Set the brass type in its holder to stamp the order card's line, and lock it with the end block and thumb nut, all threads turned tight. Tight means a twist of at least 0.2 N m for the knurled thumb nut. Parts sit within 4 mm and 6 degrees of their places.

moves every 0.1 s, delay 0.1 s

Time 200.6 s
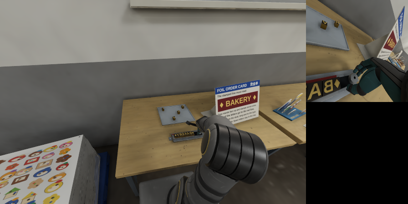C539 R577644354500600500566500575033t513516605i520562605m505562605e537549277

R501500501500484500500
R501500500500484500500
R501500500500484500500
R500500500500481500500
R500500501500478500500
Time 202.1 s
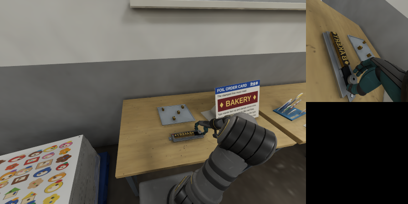C539 R578644355500600501433500574033t513516605i520562605m505562605e555555287

R500501500500433500500
R500501500500433500500
R499501500500434499500
R499500501499448499500
R499500501499470499500
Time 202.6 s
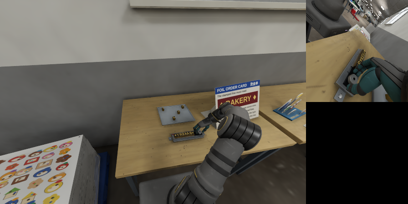C539 R578644354499600501402500481033t513516605i520562605m505562605e565567301

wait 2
R500500500500500500500
hold
Rt500502500m500499500
Rt500506500i500495500m500495500
R500499501500499500500
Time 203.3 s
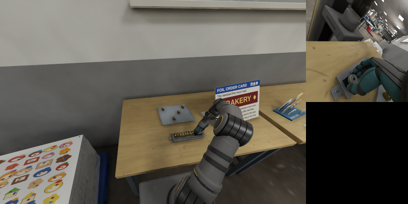C539 R578644354500600500410500456032t513517605i520562605m505561605e565570305

Rt499505500i500495500m500495500
R500500500500500500500t499502500i500495500m500495500
R499500500500503500500i500499500m500499500
R500500500500507500500t501517495i499493498m500493497
R500500500500522500500t503531487i498487495m500487493
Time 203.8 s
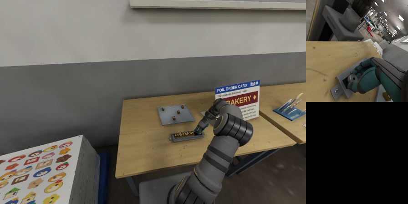C539 R578644354500600500410500456022t513521605i520555605m505555606e565570305

R500500500500541500500t504535483i498484494m499485492
R499499500500557500500t504532485i498485494m499486493
R499499500500564500500i498484494m499484493
R499499500500566500500t504530486i498485495m500485494
R499499500500566501500t504528488i498486496m500487495
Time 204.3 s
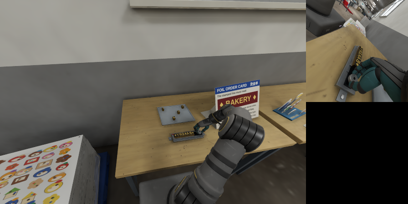C539 R578644355500600501401500516017t512524604i520554605m504554604e563563296

R500499500500566501500t504526489i498488496m500488495
R500499500500566501500t504523492i498490497m500490496
R500499500499566500500t503519493i498492497m500491496
R500499500499565500500t503517494m500493497
R500499500500556500500t503515496i498493498
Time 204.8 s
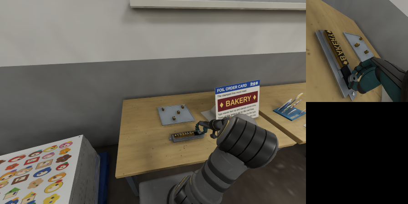C539 R578644355500600500460500592018t512524604i521554605m505554605e550552283

R500499500501541500500
R500500500500529500500t503518494i498491497m500491497
R500500500499522500500t503519494i498490497
R500500500499521500500
R500500499500520500500t502520493i498489497m499490496
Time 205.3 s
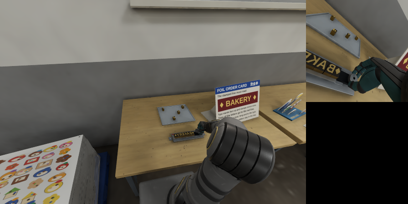C539 R578644355500600500523500597018t513524604i520555605m505555605e540549277

R500500499500520500500
R500500500500519500500
R499500500500518500500t502519493
R499500500500517500500
R500500500500517501500
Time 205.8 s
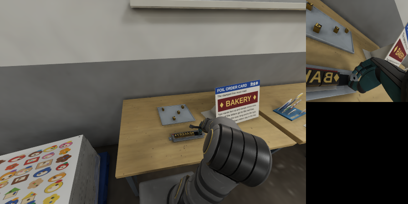C539 R578644354500600500550500586018t514525604i520556605m504555605e538549276

R500500500500517500500
R500500500500517500500
R500500500499517500500
R500500500499525500500
R501500500499540500500
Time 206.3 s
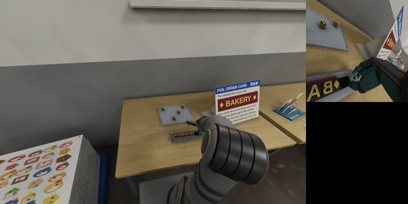C539 R578644355500600501569499573018t514525604i520556606m504555605e537549277

R501500500500555500500
R501500500500563500500t500519493
R500500500499566500500
R500500500499566500500
R500500500499566500500
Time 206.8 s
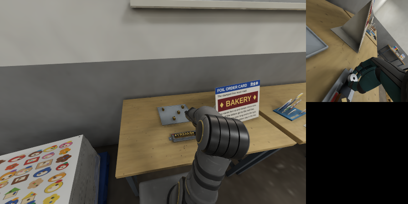C539 R578644355500600501600500501018t514524604i520555605m504554605e538552289

R500499499499565500500m501492497
R500499499499565500500
R500499500499565500500
R500499500500565500500t501519494i499491497
R500499500500565501500m499492497
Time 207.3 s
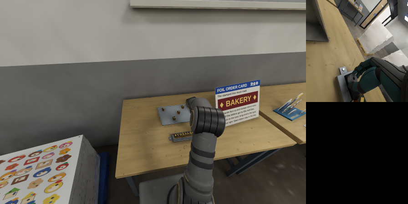C539 R578644354500600500554500416018t513523604i520554605m506554605e542562307

R500499500500555501500t502518494
R500499500500534501500m499493497
R500499500500514500500i498492497
hold
hold
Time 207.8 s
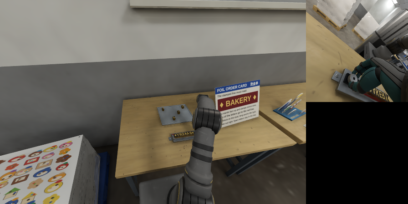C539 R578644355500600500487500401018t512523604i520554605m505554605e548570314

R500499500500501500500t502516495
R500499500500503500500t501506498i500497499m500497499
R500499500500504500500t500499500i500501500m500501500
R499500500500504500500t500499500m500501500
R500500500500500500500t500499500i500502500m500502500
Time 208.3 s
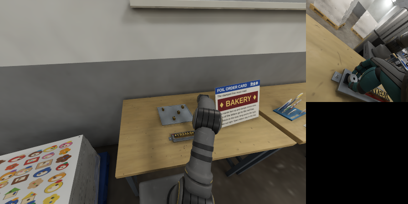C539 R578644355500600500484500401020t512522604i520555605m505555605e548570314

R500500500500492500500t500498500i500502500m500502500e501497497
R500500500500473500500t500495500i500505500m500505500
R500500499501453500500m500505500
R499500500501439500500
R500499499500434500500t501499500
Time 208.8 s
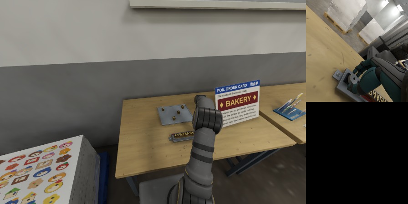C539 R578645354500600500509501400030t512518604i520560605m505560605e546568313

R500499500500433499500
R500499500500433499500
R500500500500433499500
R500500500500434500500
R500500499501434500500
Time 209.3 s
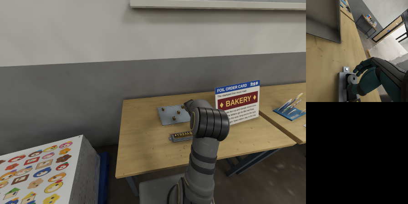C539 R578644355500600500590500456032t513517604i520561605m505561605e539556299

R500499500501434500500
R500499499501434500500
R499500500501437500500
R500500500501451500500
R501499500501467500500
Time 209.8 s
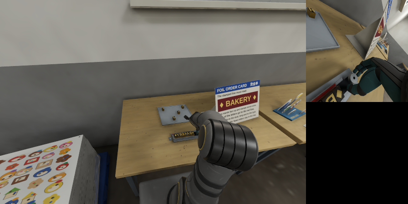C539 R578644355500600500585500553032t513517604i520561605m505561605e537549280

R501499501501479500500
R501499501500484500500
R501500501500485500500
R501500501500484500500
R501500500500484500500
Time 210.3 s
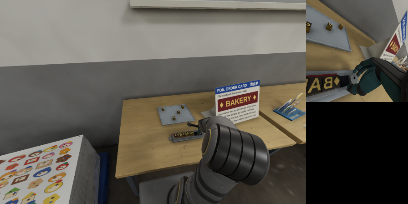C539 R578644355500600500559500581032t513517604i520561605m505561605e537549277

R501500500500484500500
R500500500500481500500
R500500501500478500500
R500499502501475500500
R500499502501475500500
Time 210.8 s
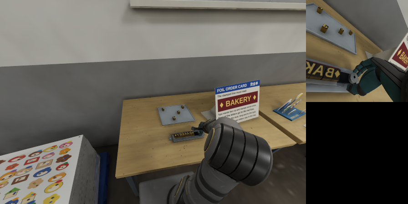C539 R578645354500600500538500592032t513517604i520561605m505561605e539549277

R500499502501474500500
R500499501500467500500
R500499502500454500500
R500500502500442500500e534512520
R501500501501435500500
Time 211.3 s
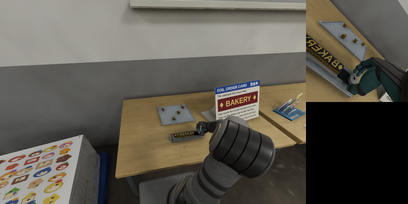C539 R578644355500600500488500599032t513517604i520561605m505561605e544550281

R501500500501433500500
R500500500500433500500
R500501500500433500500
R499501500499433500500
R500501500500434500500
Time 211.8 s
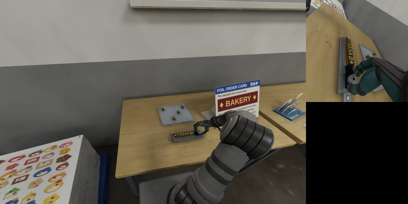C539 R578644355500600501410500543032t513517604i520561605m505561605e560559292

R499500500500434499500
R500500501500446499500
R499500501499467499500
hold
hold
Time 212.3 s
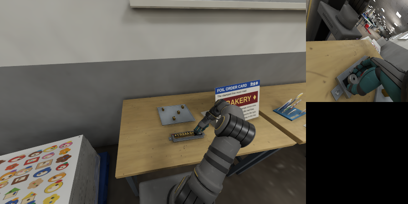C539 R578644354500600501409500458032t513517604i520561605m505561605e565570304

hold
R500500501500499500500t500503500i500498500m500497500
Rt500505500i500496500m500495500
Rt500505500i500496500m500495500
R500499500500502500500t500505500i500496500m500495500
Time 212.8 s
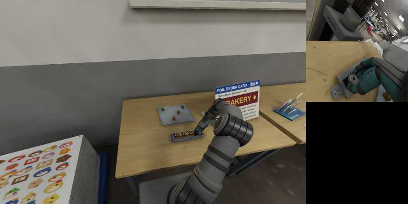C539 R578644355500600500411500455026t513520604i520559605m505558605e565570305

R500499500500505500500t500504500i500496500m500495500
R500499500500512500500t500499500i500496500
R500500500500529500500t500508498m500496498
R500500500500548500500t502522492i499491497m500490495
R500500500500560500500t504534484i498486494m499485492
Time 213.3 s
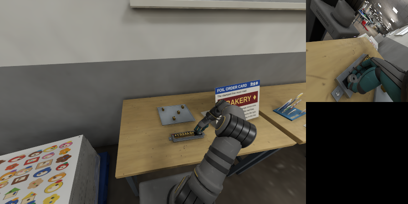C539 R578644355500600500403500476020t512522604i520555605m505554605e565569303

R500499500500565500500t505532485
R500499500500566501500t505531486i497486495m500485493
R499499500500566501500t505530487
R499499500500566501500t504529488m500486494
R499499499500566500500t504527489i498488496m499487494
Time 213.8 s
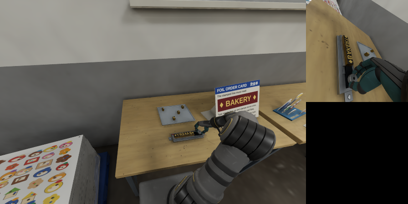C539 R578645355500600500426500567018t512524604i520554605m506554605e558557290

R500499499500566500500t504524491i498490497m499489495
R500499499499563500500t504521493i498491497m500490496
R500499499500550500500t504520493
R500499500500535500500t503518494i498491497m499490496
R499500500500525500500
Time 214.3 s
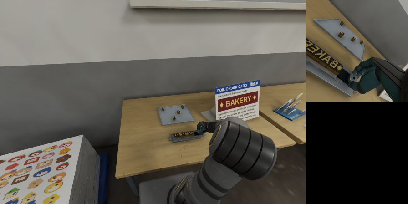C539 R578644355500600500508500600018t513524604i520555605m505554605e543550279

R499500500499521500500
R500500500500521500500t502520494i498489497m500489496
R500500500500520500500t502522492i498488496m500488495
R500500500500519500500t502523492i498487496
R499500500500518501500t502522492
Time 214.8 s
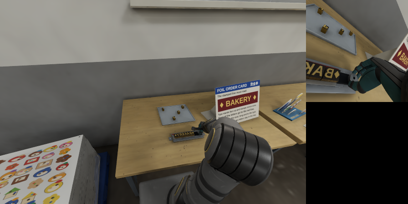C539 R578644354500600500540500592018t514525604i520556605m504554605e539549277

R499500500500517501500t502521492
R499500500500517501500
R499500500500517500500t502520493i498488496m501489495
R500500500500517500500
R500500500500517500500
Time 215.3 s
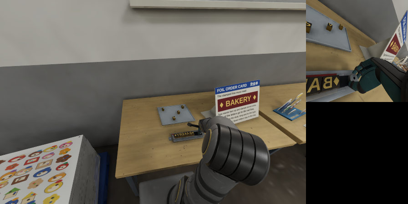C539 R578644354500600501562500579018t513525604i520556605m505554605e537549277

R500500500499517500500
R500500500499527500500t502519493
R500500500499543500500
R500500500499557500500
R500499500499564500500i499489497m499489496
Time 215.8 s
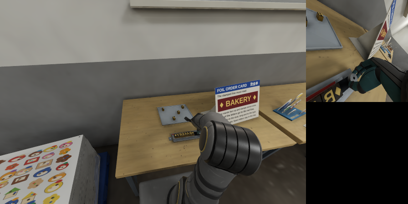C539 R578644355500600500589500545018t513524604i520555605m506554605e537549280

R500499500499566500500
R500499500500566500500t502522493
R500500500500566500500
R500500500499566500500t502521493m500491496
R500499500499566500500t502519493i498491497m500492496
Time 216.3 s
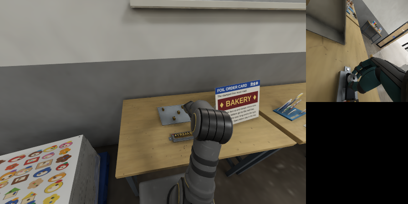C539 R578644355500600501586501449018t513523605i521554605m505553605e539555298

R500499500499566500500t502518494i498492497m500493497
R500499500500565500500t501516495i498493498e521527528
R501499500500565501500
R501499500500552501500t501518494
R501499500500530501500
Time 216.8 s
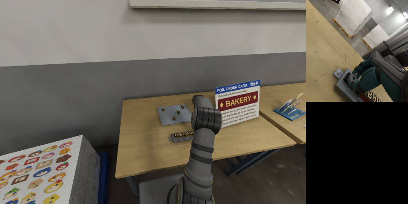C539 R578644354500600500504500400018t513523605i520555605m505553605e545567312

hold
Rt502518494i499491497m500492497
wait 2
R500499500500501500500t501509498i499496499m500496499
R500499500500503500500t500499500i499500500m499500500
R500499500500504500500i500501500m500501500
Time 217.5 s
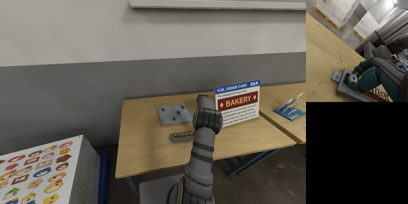C539 R578645354500600500487500401018t512523604i521554605m505554605e548570314

R500500500500504500500t500499500i500502500m500502500
R500500500500502500500t500499500i500503500m500502500
R500500500500497500500t500497500i500504500m500503500
R500500500500481500500t501495500i500505500m500506500
R500500500500460500500
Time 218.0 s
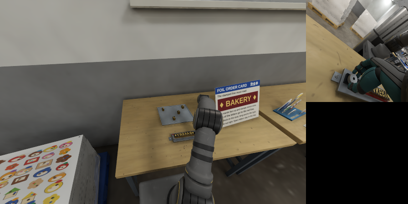C539 R578645354500600500484500401025t512520605i521558605m505557606e548570314

R500500500500444500500t500498500
R500499499500436500500m501501500
R500499499501434500500i499500500
R500499500501433499500
R500500500501433499500
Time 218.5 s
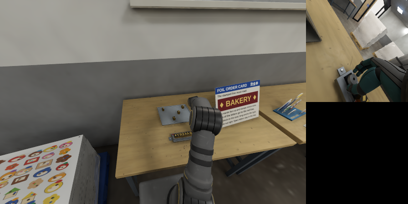C539 R578645354500600500549500413033t512517605i521562605m505562606e541562307

R499500500500433499500
R500500500500433500500
R500500500500433500500
R500500500501434500500
R499500500501434500500
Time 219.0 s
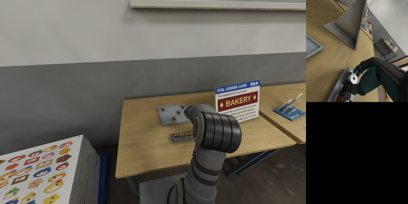C539 R578645355500600500600500507033t512517605i520562605m506562606e537551288

R500499500501445500500
R500499500501461500500
R501499500501476500500
R501500501501483500500
R501500501500484501500
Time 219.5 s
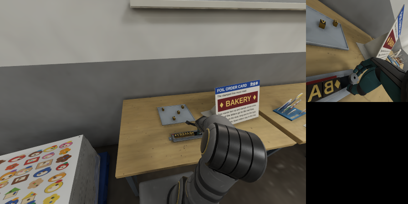C539 R577645354500600500568500574033t512517605i520562605m506562606e537549277

R501499501500484500500
R501499501500484500500
R501500500500484499500
R501500500500483500500
R500500500500480500500
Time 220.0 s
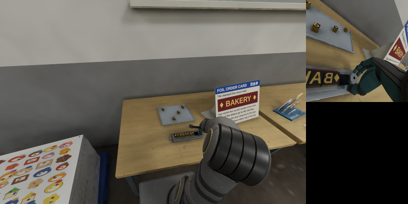C539 R578645354500600500548500588033t512517605i520562605m506562606e538549277

R500499501500477500500
R500499502501475500500
R500499503501475500500
R500499502501472500500
R500499502500460500500
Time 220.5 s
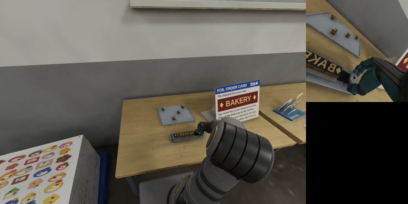C539 R578645354500600500516500599033t512517605i520562605m506562606e541549278

R500500501500447500500e531510517
R500500501500438500500
R500500500501434500500
R500500500500433500500
R500501500500433500500
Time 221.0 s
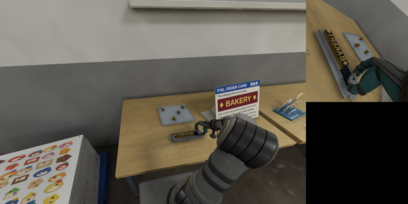C539 R577644355500600501443500582033t512517605i520562605m506562606e553554286

R500501500500433500500
R500501500500434500500
R500501500500434499500
R500500500499437499500
R499500501499456499500
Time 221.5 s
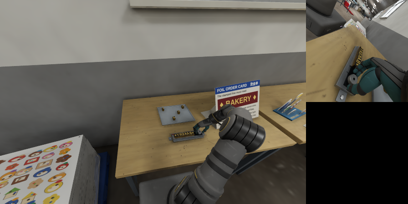C539 R578644354500600501400500494033t512517605i520562605m506562606e565566299

R499500501499478500500
hold
hold
hold
R500500501500499499500t500504500i500498500m500496500
Rt500506500i500495500m500494500
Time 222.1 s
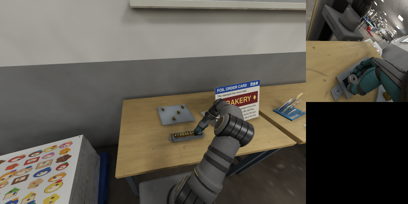C539 R578645354499600500410500456033t512517605i520562605m506562606e566570304

Rm500494500
R500499500500501500500t500505500i500495500m500494500
R500499500500505500500t500500499i500495500
R500499500500512500500t501507498i500498499m500496498
R500500500500529500500t502521493i499492497m499490495
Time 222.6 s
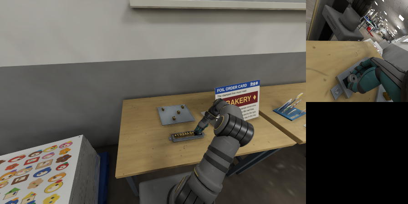C539 R578644355500600500410500457022t512521605i520556605m506555606e565570304

R500500500500548500500t504533486i498486495m499484492
R500499500500560500500t505535484i498484495m499483492
R500499500500565501500t505535483i498484494
R500499500500566501500t505533485i498485495
R500499499500566501500t505530487i497487496m498485493
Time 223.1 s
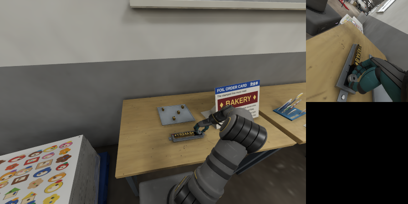C539 R578645355501600500401501513018t512524604i520554605m506554605e563562295

R500499499500566500500t505526490i497489497m498487494
R500499499500566500500t504522492i498491497m499489495
R500499500499566500500t503519494i499492497m500491496
R500500499500563501500t503516495i499493498m500492497
R500499499500550500500t502515496i499494498
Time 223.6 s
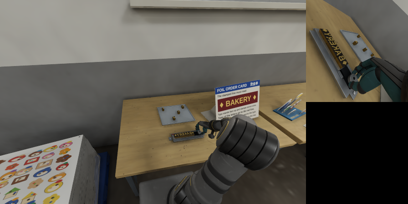C539 R578645355500600500468500595018t512524604i520555605m505554605e549552282

R500499499500536500500
R499500500500525500500t502515495i498492497m500491496
R499500500500521500500t502516495m500490496
R499500500499520500500t502517494i498490497
R500500500499520500500t502521493i498488497m500488495
